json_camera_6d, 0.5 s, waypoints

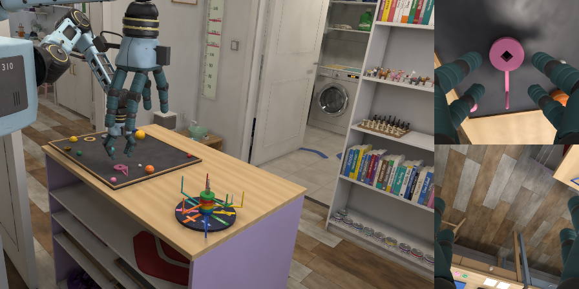R -141 -58 637, -9 93 35, 30 -31 90, 112, tips 19 -66 131, 19 66 131, -19 66 131, -19 -66 131. L -379 35 1363, -9 93 35, 81 -14 57, 46, tips 19 31 131, 19 -31 131, -19 -31 131, -19 31 131. Base. Camera 1400, 9 -93 -35
{"right": {"position": [-0.141, -0.058, 0.637], "rotation": [-0.950, -0.188, 0.251, 0.299, -0.308, 0.903], "gripper": 0.112, "thumb": [0.019, -0.066, 0.131], "index": [0.019, 0.066, 0.131], "middle": [-0.019, 0.066, 0.131], "ring": [-0.019, -0.066, 0.131]}, "left": {"position": [-0.379, 0.035, 1.363], "rotation": [-0.580, -0.338, 0.742, 0.809, -0.135, 0.571], "gripper": 0.046, "thumb": [0.019, 0.031, 0.131], "index": [0.019, -0.031, 0.131], "middle": [-0.019, -0.031, 0.131], "ring": [-0.019, 0.031, 0.131]}, "base": [0.000, 0.000, 0.000]}

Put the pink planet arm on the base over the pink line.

{"right": {"position": [-0.141, -0.058, 0.637], "rotation": [-0.950, -0.189, 0.250, 0.299, -0.309, 0.903], "gripper": 0.112, "thumb": [0.019, -0.066, 0.131], "index": [0.019, 0.066, 0.131], "middle": [-0.019, 0.066, 0.131], "ring": [-0.019, -0.066, 0.131]}, "left": {"position": [-0.384, 0.089, 1.383], "rotation": [-0.594, -0.335, 0.731, 0.799, -0.140, 0.585], "gripper": 0.046, "thumb": [0.019, 0.031, 0.131], "index": [0.019, -0.031, 0.131], "middle": [-0.019, -0.031, 0.131], "ring": [-0.019, 0.032, 0.131]}, "base": [0.000, 0.000, 0.000]}
